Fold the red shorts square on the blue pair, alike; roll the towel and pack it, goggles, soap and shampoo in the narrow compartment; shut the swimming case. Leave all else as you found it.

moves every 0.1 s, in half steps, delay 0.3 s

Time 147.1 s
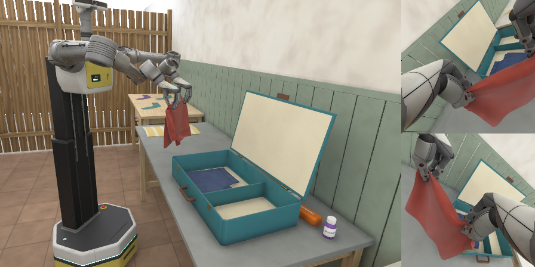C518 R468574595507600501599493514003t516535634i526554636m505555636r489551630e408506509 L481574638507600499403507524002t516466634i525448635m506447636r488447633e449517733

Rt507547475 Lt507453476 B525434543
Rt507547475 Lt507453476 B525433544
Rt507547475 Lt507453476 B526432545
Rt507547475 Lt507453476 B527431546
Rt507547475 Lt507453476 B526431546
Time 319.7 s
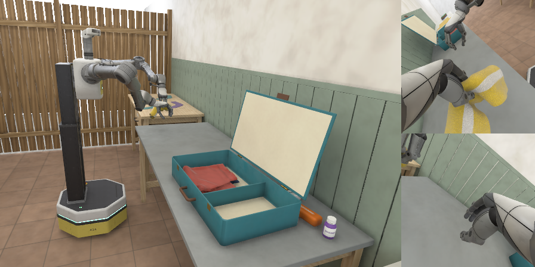C518 R444619720532593516584464540034t514526634i525576635m507576635r489576632e395534628 L425614785496600507461492592007t517460633i524437635m506437636r488442632e361533865

Lt506458477
Lt506458477
Lt506458477
Lt506458477
Lt506458477
Lt506458477
Lt506458477
Lt506458477
Lt506458477
Lt506458477
Lt506458477
Lt506458477
Lt506458477
Lt506458477
Lt506458477
Lt506458477
Lt506458477
Lt506458477
Lt506458477
Lt506458477
Lt506458477 B500499500
Lt506458477 B500496500
Lt506458477 B500493500
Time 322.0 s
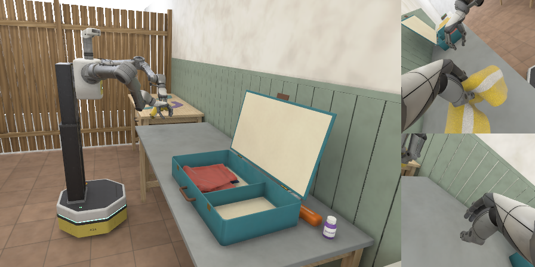C518 R444619720532593516584464540034t514526634i525576635m507576635r489576632e395534628 L425614785496600507461492592007t517460633i524437635m506437636r488442632e361533865

Lt506458477 B501490500
Lt506458477 B501486500
Lt506458477 B501482500
Lt506458477 B502479500
Lt506458477 B503477500
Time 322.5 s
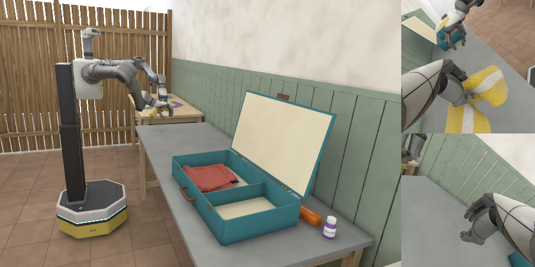C518 R445619717532593516584464540034t514526634i525576635m507576635r489576632e397534624 L426614782496600507461492592007t517460633i524437635m506437636r488442632e363533861

Lt506458477 B502474500
Lt506458477 B502470500
Lt506458477 B503467500
Lt506458477 B503464500
Lt506458477 B503461500
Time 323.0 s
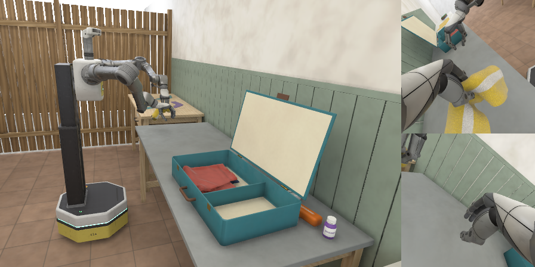C518 R451619704532593516584464541034t514526634i525576635m507576635r489576632e402535611 L432614769496600507461492592007t517460633i524437635m506437636r488442632e368533849

Lt506458477 B504458501
Lt506458477 B504456500
Lt506458477 B504453500
Lt506458477 B504451500
Lt506458477 B505448500
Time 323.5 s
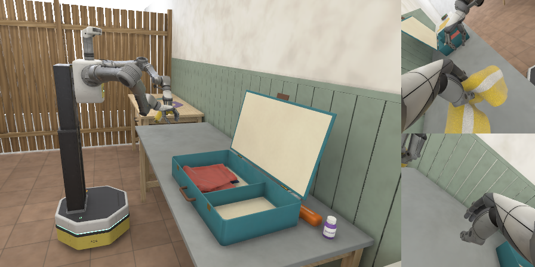C518 R460619684532593516584464541034t514526634i525576635m507576635r489576632e411534591 L441614749496600507461492592007t517460633i524437635m506437636r488442632e377533829

Lt506458477 B505446500
Lt506458477 B505443500
Lt506458477 B505442500
Lt506458477 B505440500
Lt506458477 B505438501
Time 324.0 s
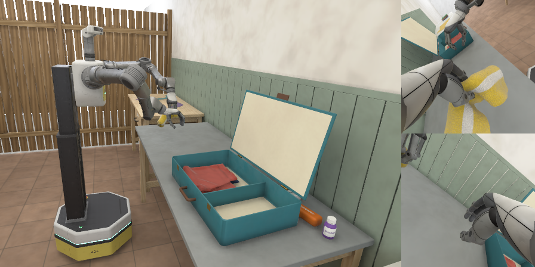C518 R471619658532593516584464541034t514526634i525576635m507576635r489576632e423534565 L453614722496600507461492592007t517460633i524437635m506437636r488442632e389533802

Lt506458477 B506436501
Lt506458477 B506435500
Lt506458477 B506434500
Lt506458477 B506433500
Lt506458477 B506432500
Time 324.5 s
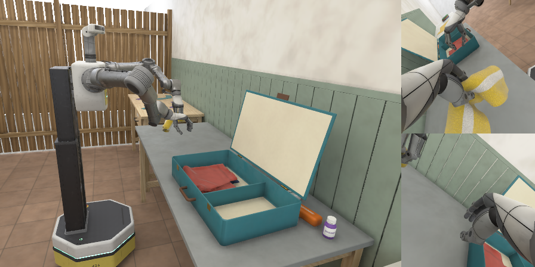C518 R487619623532593516584464541034t514526634i525576635m507576635r489576632e437534533 L468614688496600507461492592007t517460633i524437635m506437636r488442632e402533771

Lt506458477 B506431500
Lt506458477 B506430500
Lt506458477 B506429500
Lt506458477 B506429500
Lt506458477 B506429500
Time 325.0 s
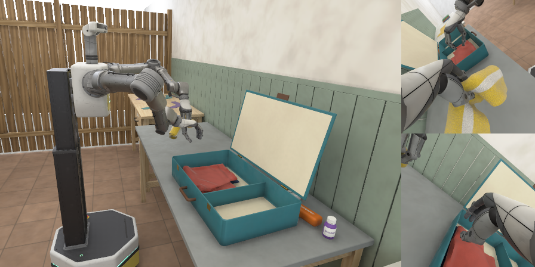C518 R502619588532593516584464541034t514526634i525576635m507576635r489576632e453534499 L484614653496600507461492592007t517460633i524437635m506437636r488442632e418533736

Lt506458477 B506429501
Lt506458477 B506429501
Lt506458477 B506429500
Lt506458477 B506430500
Lt506458477 B506430500
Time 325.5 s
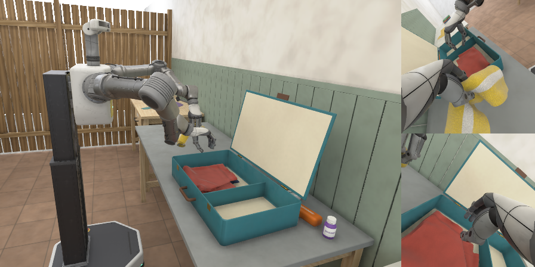C518 R517619556532593516584464541034t514526634i525576635m507576635r489576632e469534463 L498614621496600507461492592007t517460633i524437635m506437636r488442632e433533700

Lt506458477 B506431500
Lt506458477 B506432500
Lt506458477 B506433500
Lt506458477 B506434500
Lt506458477 B506436500
